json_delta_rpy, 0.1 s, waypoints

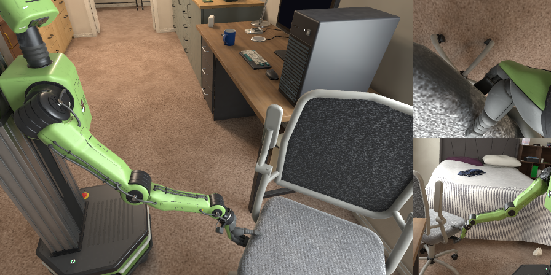R 664 -366 455, 85 -43 -30, -23 22 -95, 96, tips 14 -13 122, 20 100 124, 4 95 126, -12 110 120. Camera 366 -823 1377, 18 76 -63, 97 -23 1

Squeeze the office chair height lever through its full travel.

{"arm": {"position": {"x": -1.7, "y": 2.2, "z": 0.8}, "rotation": {"roll": 0.2, "pitch": 0.1, "yaw": 0.3}, "thumb": {"thumb_x": 1.0, "thumb_y": -7.0, "thumb_z": -3.0}, "index": {"index_x": 1.0, "index_y": 13.0, "index_z": -3.0}, "middle": {"middle_x": 0.0, "middle_y": 16.0, "middle_z": -3.0}, "ring": {"ring_x": 0.0, "ring_y": 9.0, "ring_z": -6.0}}}
